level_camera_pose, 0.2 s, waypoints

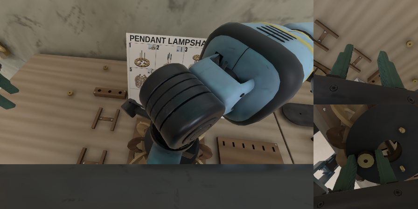R 24 338 81, 0 100 -1, 34 1 94, 32. L -382 288 211, 0 100 -1, -35 1 94, 42. Base. Head 0 57. Camera 533, 0 84 54, 100 0 0
R506584270500600499534501594032 L405572303500600499465501594042 B500500500 E500500

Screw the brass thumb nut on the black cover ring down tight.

R506584270499600500483500599032
